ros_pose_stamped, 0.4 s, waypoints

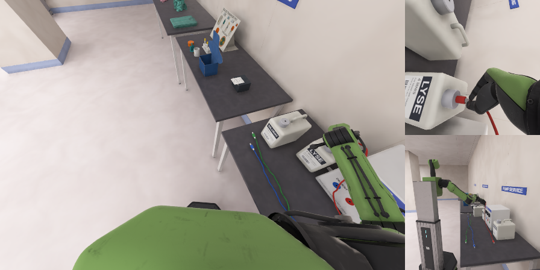R 466 -602 244, -14 -73 -67, 98 -21 3, 0, tips 15 37 124, 16 55 125, 6 43 69, -10 42 60. Base. Head 4 58. Camera 119 5 783, 53 4 -85, 7 -100 0
pose: {position: {x: 0.4656, y: -0.6022, z: 0.2442}, orientation: {x: 0.713, y: 0.571, z: -0.308, w: 0.266}}
gripper: {position: 0.0000}
thumb: {thumb_x: 0.0153, thumb_y: 0.0365, thumb_z: 0.1241}
index: {index_x: 0.0163, index_y: 0.0551, index_z: 0.1246}
middle: {middle_x: 0.0064, middle_y: 0.0434, middle_z: 0.0685}
ring: {ring_x: -0.0100, ring_y: 0.0416, ring_z: 0.0602}
base: {forward: 0.0000, left: 0.0000, turn_left: 0.000}
head: {pan: 0.071, tilt: 1.011}

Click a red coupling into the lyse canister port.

pose: {position: {x: 0.4641, y: -0.6025, z: 0.2415}, orientation: {x: 0.713, y: 0.571, z: -0.309, w: 0.266}}
thumb: {thumb_x: 0.0153, thumb_y: 0.0404, thumb_z: 0.1229}
index: {index_x: 0.0162, index_y: 0.0539, index_z: 0.1236}
middle: {middle_x: 0.0064, middle_y: 0.0434, middle_z: 0.0705}
ring: {ring_x: -0.0100, ring_y: 0.0406, ring_z: 0.0621}
